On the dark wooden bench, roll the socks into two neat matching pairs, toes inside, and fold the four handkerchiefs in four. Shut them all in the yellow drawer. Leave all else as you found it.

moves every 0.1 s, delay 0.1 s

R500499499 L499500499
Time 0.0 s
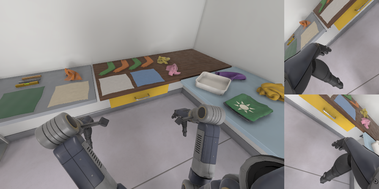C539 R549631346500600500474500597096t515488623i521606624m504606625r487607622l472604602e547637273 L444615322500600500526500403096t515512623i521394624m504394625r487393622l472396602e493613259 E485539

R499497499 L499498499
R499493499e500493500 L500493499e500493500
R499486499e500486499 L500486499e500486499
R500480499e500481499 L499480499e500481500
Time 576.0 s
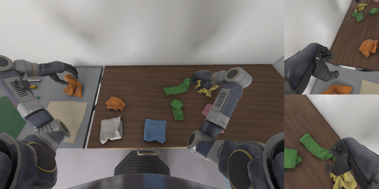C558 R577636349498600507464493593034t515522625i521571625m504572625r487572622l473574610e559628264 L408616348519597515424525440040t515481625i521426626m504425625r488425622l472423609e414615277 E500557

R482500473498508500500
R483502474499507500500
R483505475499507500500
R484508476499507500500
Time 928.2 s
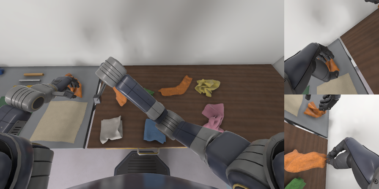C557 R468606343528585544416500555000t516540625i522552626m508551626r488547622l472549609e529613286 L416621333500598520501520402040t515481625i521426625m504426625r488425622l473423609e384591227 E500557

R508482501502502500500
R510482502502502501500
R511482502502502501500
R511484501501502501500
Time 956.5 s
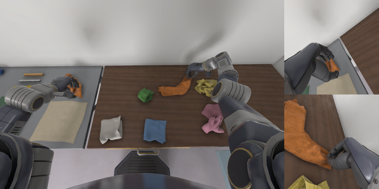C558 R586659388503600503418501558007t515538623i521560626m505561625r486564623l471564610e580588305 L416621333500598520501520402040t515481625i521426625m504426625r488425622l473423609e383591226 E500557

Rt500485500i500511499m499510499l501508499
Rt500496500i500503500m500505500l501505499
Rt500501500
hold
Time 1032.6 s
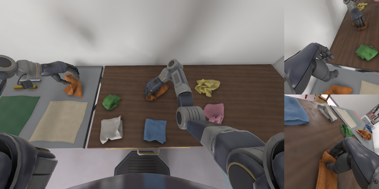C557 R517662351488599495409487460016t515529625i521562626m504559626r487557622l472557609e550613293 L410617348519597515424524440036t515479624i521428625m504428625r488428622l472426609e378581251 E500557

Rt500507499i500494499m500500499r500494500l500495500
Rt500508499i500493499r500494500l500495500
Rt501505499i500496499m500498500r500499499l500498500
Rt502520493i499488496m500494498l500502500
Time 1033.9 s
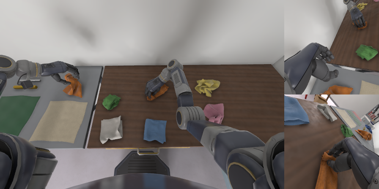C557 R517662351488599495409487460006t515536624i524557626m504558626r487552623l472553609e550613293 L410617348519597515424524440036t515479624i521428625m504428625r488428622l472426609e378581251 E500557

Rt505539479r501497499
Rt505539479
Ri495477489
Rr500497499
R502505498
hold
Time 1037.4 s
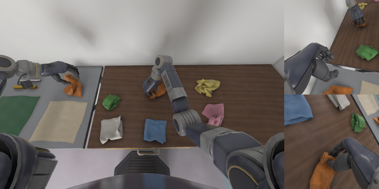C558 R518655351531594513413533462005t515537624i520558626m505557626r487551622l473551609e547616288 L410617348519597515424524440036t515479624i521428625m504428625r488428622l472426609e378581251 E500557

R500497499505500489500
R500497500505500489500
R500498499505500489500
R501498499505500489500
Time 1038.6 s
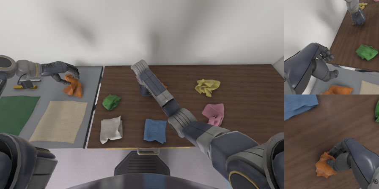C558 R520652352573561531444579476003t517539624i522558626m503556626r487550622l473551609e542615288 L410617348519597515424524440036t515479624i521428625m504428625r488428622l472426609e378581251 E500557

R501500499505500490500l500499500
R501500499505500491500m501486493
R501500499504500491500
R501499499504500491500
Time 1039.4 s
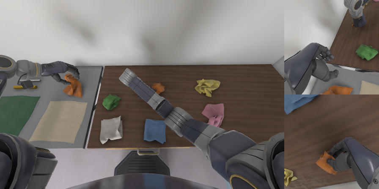C558 R520651353586534537469594487002t517540623i522558627m503556626r487549622l473550609e538614289 L411617348519597515424524440036t515479624i521428625m504428625r488428622l472426609e378581251 E500557

R501500499503500494500
R501500499503500494500
R501500499503499495500
R501500499503499495500
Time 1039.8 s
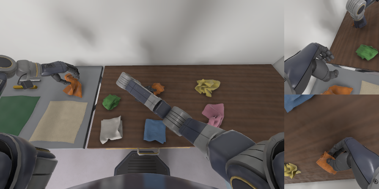C558 R520651353589524538478597491002t517540623i522558627m503556626r487549622l473550609e536613289 L411617348519597515424524440036t515479624i521428625m504428625r488428622l472426609e378581251 E500557

R501501499502500495500
R501500500502500495500
R501500500502500496500
R501500499502500496500
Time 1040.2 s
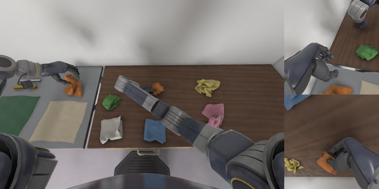C558 R521651353591516539485599494001t517540623i522558627m503556626r487549622l473550609e535612290 L411617348519597515424524440036t515479624i521428625m504428625r488428622l472426609e378581251 E500557

R501500499502500497500
R501500499501500498500
hold
hold
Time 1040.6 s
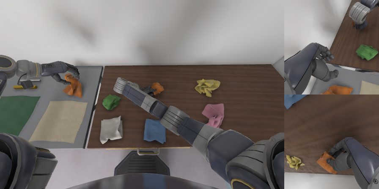C558 R521651353591511540489599496001t517540623i522558627m503556626r487549622l473550609e534612290 L411617348519597515424524440036t515479624i521428625m504428625r488428622l472426609e378581251 E500557

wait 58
R500501498
R500502498
R499502498
R498503498
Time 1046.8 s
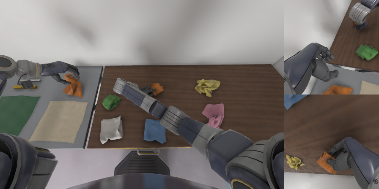C558 R520652353591512540489599495001t517540623i522558627m503556626r487549622l473550609e533612290 L411617348519597515424524440036t515479624i521428625m504428625r488428622l472426609e378581251 E500557

R498503498
R498502497
R497502497
R497503497500500501500
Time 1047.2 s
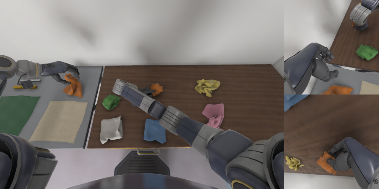C558 R519654352591512540489599496001t517540623i522558627m503556626r487549622l473550609e532612289 L411617348519597515424524440036t515479624i521428625m504428625r488428622l472426609e378581251 E500557

R496502497499500502500
R496501497498500503500
R496501497499500504500
R497501497499500504500
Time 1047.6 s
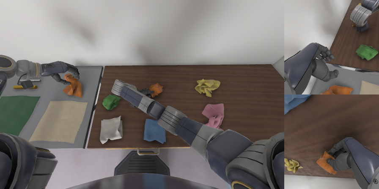C558 R517655351591515539486599494001t517540623i522558627m503556626r487549622l473550609e531612289 L411617348519597515424524440036t515479624i521428625m504428625r488428622l472426609e378581251 E500557

R497500497498500504500
R496500497498500504500
R496500497499500504500
R496500497499500504500
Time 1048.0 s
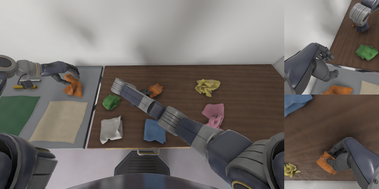C558 R515656350590522539480598491001t517541623i522558627m503556626r487549622l473550609e532612289 L411617348519597515424524440036t515479624i521428625m504428625r488428622l472426609e378581251 E500557

R496500497498500504500
R496500497498500504500
R496500497499500504500
R497501496499500504500
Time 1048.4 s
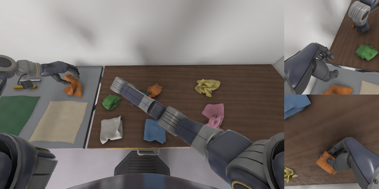C558 R512656350588528538474596489001t517541623i522558627m503556626r487549622l473550609e532612289 L411617348519597515424524440036t515479624i521428625m504428625r488428622l472426609e378581251 E500557

R497501496498500504500
R496500497498500504500
R496500497499500503500
R496500497499500503500
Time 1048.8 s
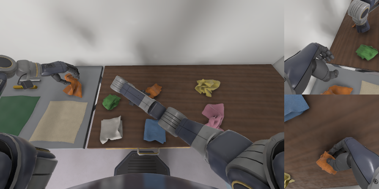C558 R510657349586534537469594487001t517541623i522558627m503556626r487549622l473550609e532612288 L411617348519597515424524440036t515479624i521428625m504428625r488428622l472426609e378581251 E500557

R496501497498500504500
R497501497498500504500
R497500497498500504500
R497500497499500504500
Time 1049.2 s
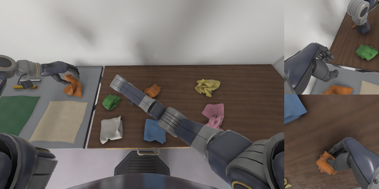C558 R508658348584540537464592484001t517541623i522558627m503556626r487549622l473550609e532613288 L411617348519597515424524440036t515479624i521428625m504428625r488428622l472426609e378581251 E500557

R497500498499500503500
R498500498499500502500
R498500498499500502500
R499500497499500502500
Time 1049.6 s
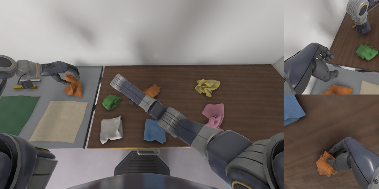C558 R506658347582544536460590482001t517541623i523558627m503556626r487549622l473550609e531613288 L411617348519597515424524440036t515479624i521428625m504428625r488428622l472426609e378581251 E500557

R500500498
R501500499500500501500
hold
R501499499
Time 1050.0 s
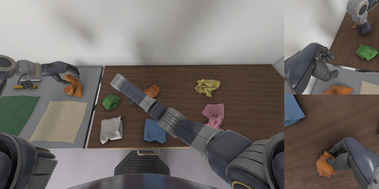C558 R506658347582546535458589482001t517541623i523558627m503556626r487549622l473550609e532613288 L411617348519597515424524440036t515479624i521428625m504428625r488428622l472426609e378581251 E500557

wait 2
Rt503534482i497474489m502487494
R501499499t501521490i498484493m501494496r500505500l499505501
R501498499500500501500t499500498i499498497m501503498r500510500l499510500
R500497499500500502500t498488501i500507499m500509499r500513500l499513500
R500497498499500502500t498486502i499507499m501508500r501509499l500514500
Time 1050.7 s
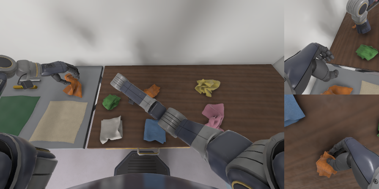C558 R506658347581546535457589482005t517539623i522559626m504559625r487556622l472557610e532613288 L411617348519597515424524440036t515479624i521428625m504428625r488428622l472426609e378581251 E500557

R500497498t498487501i499507499m500507500r500508499l501507500
R500497499500500501500t499495500i500502500m500502500r500505500l501504499
R500498499500500502500t500501500
R501498499t500502500m500499500l500501500
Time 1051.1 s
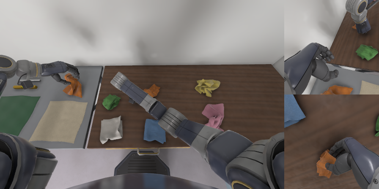C558 R505657346580548535456588481025t515526624i521566625m504567625r487565622l473567609e532613288 L411617348519597515424524440036t515479624i521428625m504428625r488428622l472426609e378581251 E500557

R501498499499500501500i500499500
hold
hold
hold
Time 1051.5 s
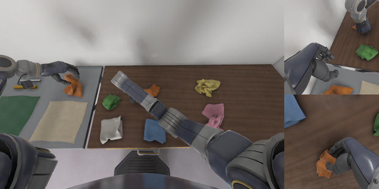C558 R505657346580550534454587480022t515528624i521565625m504566625r487566622l473568609e532613288 L411617348519597515424524440036t515479624i521428625m504428625r488428622l472426609e378581251 E500557

R499499498500500501500
R497499497500500502500
R496499497
R496499497499500502500
R496498497499500503500
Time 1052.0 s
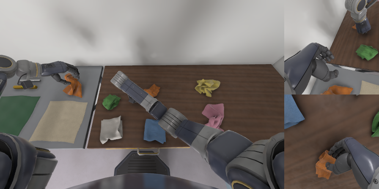C558 R503657346579552534453586480022t515528624i521565625m504566625r487566622l473568609e532613288 L411617348519597515424524440036t515479624i521428625m504428625r488428622l472426609e378581251 E500557

R496497497499500503500
R496498496499500503500
R496497497499500503500
R497496497498500504500
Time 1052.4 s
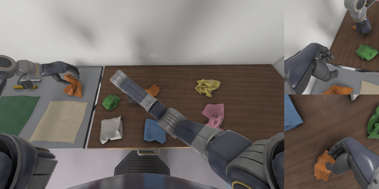C558 R501656344576556533449583478022t515528624i521565625m504566625r487566622l473568609e532613287 L411617348519597515424524440036t515479624i521428625m504428625r488428622l472426609e378581251 E500557

R498493498497500506500
R499490498496500509500
R500486498495500512500
R501483499494500513500
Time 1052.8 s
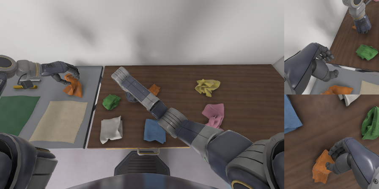C558 R499653344569566530440576474022t515528624i521565625m504566625r487566622l473568609e533614287 L411617348519597515424524440036t515479624i521428625m504428625r488428622l472426609e378581251 E500557

R502482500494500513500
R503484500493498513500
R504487500493496513500
R506488501493496513500
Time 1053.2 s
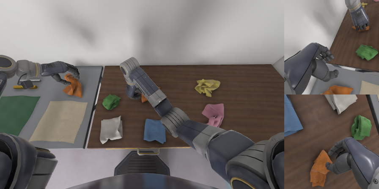C558 R499647344554581524427559466022t515528624i521565625m504566625r487566622l473568609e536614289 L411617348519597515424524440036t515479624i521428625m504428625r488428622l472426609e378581251 E500557

R507489502492496513500
R509489504492496513500
R510490504493496513500
R512491504493496512500
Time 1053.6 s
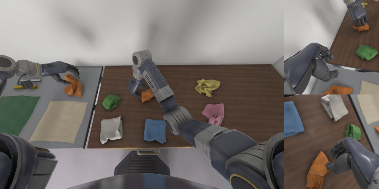C558 R502642345535592518419539455022t515528624i521565625m504566625r487566622l473568609e539613291 L411617348519597515424524440036t515479624i521428625m504428625r488428622l472426609e378581251 E500557

R512493504493497511500
R512494505494497510500
R512494505494497510500
R512495504494497509500
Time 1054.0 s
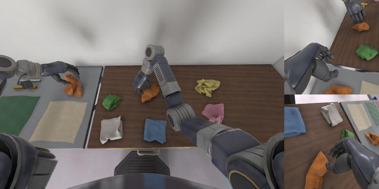C558 R506640347518598510417520448022t515528624i521565625m504566625r487566622l473568609e541610294 L410617348519597515424524440036t515479624i521428625m504428625r488428622l472426609e378581251 E500557

R511496504495497508500
R510497504496498507500
R510497503497498506500
R510498503497498506500
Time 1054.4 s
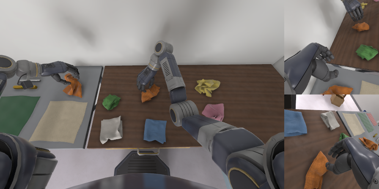C558 R510638349505600503418506444022t515528624i521565625m504566625r487566622l473568609e544608297 L410617348519597515424524440036t515479624i521428625m504428625r488428622l472426609e378581251 E500557

R509499503497498506500
R509499503497499505500e509494507
R508499503497499504500e511494507
R506499501e507496505
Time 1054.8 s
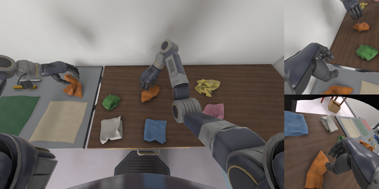C558 R513638351497600498419497442022t515528624i521565625m504566625r487566622l473568609e547606299 L410617348519597515424524440036t515479624i521428625m504428625r488428622l472426609e378581251 E500557

hold
hold
hold
hold
R500502500t500495500i500505500m500504500r500505500l500505500
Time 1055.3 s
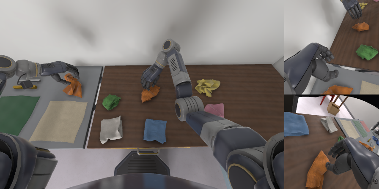C558 R514637351496600497419495441022t515528624i521565625m504566625r487566622l473568609e548606299 L410617348519597515424524440036t515479624i521428625m504428625r488428622l472426609e378581251 E500557

R500504501500500501500t500491500i500509500m500509500r500510500l500510500
R500505501499500502500r500508500
R500506501
R500507501499501501500l500501500
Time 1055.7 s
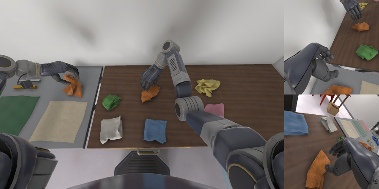C558 R513640351495600496419493441039t515520624i521574625m504574625r487575622l472577609e548605300 L410617348519597515424524440036t515479624i521428625m504428625r488428622l472426609e378581251 E500557

R499508502499501502500
R499509502
R500510502499501502500
R500511502499501503500
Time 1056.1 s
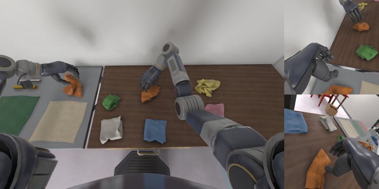C558 R512644353492600495419491442040t515519624i521574625m504575625r487575622l472577609e548604301 L410617348519597515424524440036t515479624i521428625m504428625r488428622l472426609e378581251 E500557

R500511501499501503500
R500511500499501502500
R501511500498501502500
R501512500499500502500
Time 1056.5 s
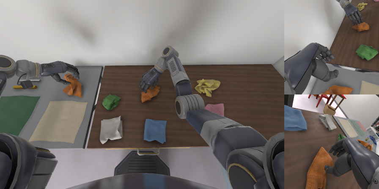C558 R512649353489599492418486444040t515519624i521574625m504575625r487575622l472577609e548603301 L410617348519597515424524440036t515479624i521428625m504428625r488428622l472426609e378581251 E500557

R501511499
R501510499
R501510499
R500509499
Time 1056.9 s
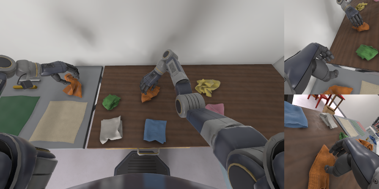C558 R512654354487599492419485444040t515519624i521574625m504575625r487575622l472577609e548603302 L410617348519597515424524440036t515479624i521428625m504428625r488428622l472426609e378581251 E500557

R500507498
R501506498
R501506499
R501505499
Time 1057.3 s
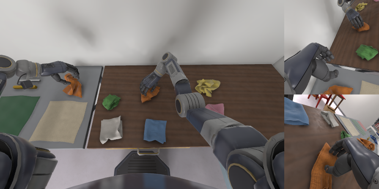C558 R512658354487599492419485444040t515519624i521574625m504575625r487575622l472577609e548602302 L410617348519597515424524440036t515479624i521428625m504428625r488428622l472426609e378581251 E500557

R501504498
R501503498
R501502499
R501501499
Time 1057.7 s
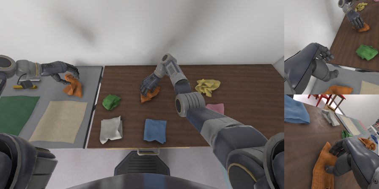C558 R512660354487599492419485444040t515519624i521574625m504575625r487575622l472577609e548602302 L410617348519597515424524440036t515479624i521428625m504428625r488428622l472426609e378581251 E500557

hold
hold
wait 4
R501501498
R501502498
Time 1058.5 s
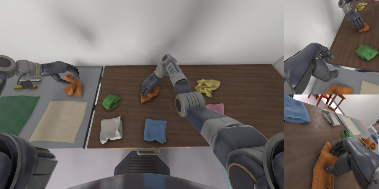C558 R512660354487599492419485444040t515519624i521574625m504575625r487575622l472577609e548602302 L410617348519597515424524440036t515479624i521428625m504428625r488428622l472426609e378581251 E500557

R500503498
R500503499
hold
R501501498
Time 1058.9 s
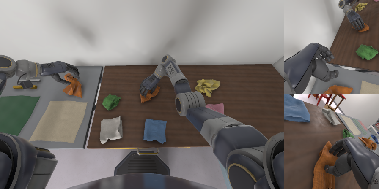C558 R512661354487599492419485444040t515519624i521574625m504575625r487575622l472577609e548602303 L410617348519597515424524440036t515479624i521428625m504428625r488428622l472426609e378581251 E500557

R501502498i500501500
hold
R501502498m500501501
R501503498t501499500
Ri499500500
R501503498
Rt500499501
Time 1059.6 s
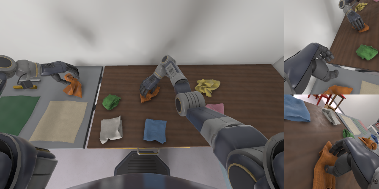C557 R512662354487599492419485444040t515519624i520575625m504575625r487575622l472577609e548602303 L410617348519597515424524440036t515479624i521428625m504428625r488428622l472426609e378581251 E500557

hold
hold
hold
Rt500498500i501500500
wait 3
R501504498t500498500
hold
Rt500497500
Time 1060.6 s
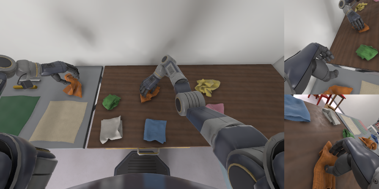C557 R511661354487599492419485444041t516519625i521575625m504575625r487575622l472577609e548601303 L410617348519597515424524440036t515479624i521428625m504428625r488428622l472426609e378581251 E500557

Rt500497501
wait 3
Rt499497500i499500501
Rt499504500i500495500m500495500r500494500l500496500
Rt499505500
R501503498i500494500m500495500r500494500l500496500
Rt500505500i500494500m500495500r500494500l500495500
